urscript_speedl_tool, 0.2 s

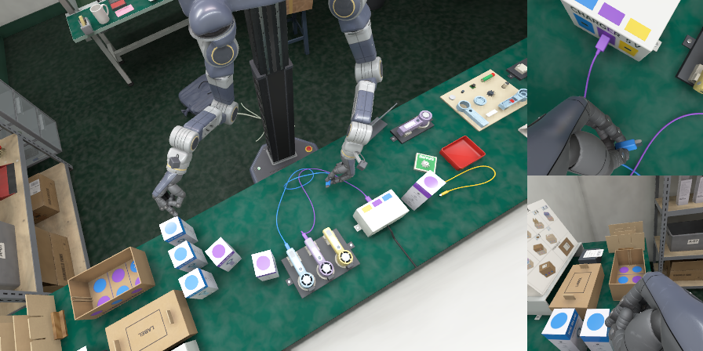R -377 805 271, 22 71 -67, -96 1 -30, 0, tips 21 44 80, 17 46 124, 7 44 74, -10 40 66, -22 39 60. L 141 1011 452, -75 62 -21, -65 -75 10, 0, tips 18 -36 125, 21 -54 126, 5 -42 113, -10 -41 57, -22 -41 51. Base. Camera 1111, -11 90 43, 99 12 0

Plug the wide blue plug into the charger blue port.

speedl(in_tool([0.000, -0.002, -0.001, 0.00, 0.00, 0.00]), a=5) # right
rq_move(255) # right
set_thumb([0.000, 0.000, 0.000]) # right
set_index([0.000, 0.000, 0.000]) # right
set_middle([0.000, 0.000, 0.000]) # right
set_ring([0.000, 0.000, 0.000]) # right
set_little([0.000, 0.000, 0.000]) # right
speedl(in_tool([0.000, -0.094, -0.087, -0.32, 0.33, -0.51]), a=5) # left
rq_move(255) # left
set_thumb([0.000, 0.000, 0.000]) # left
set_index([0.000, 0.000, 0.000]) # left
set_middle([0.000, 0.000, 0.000]) # left
set_ring([0.000, 0.000, 0.000]) # left
set_little([0.000, 0.000, 0.000]) # left
set_base([0.000, 0.000, 0.00])
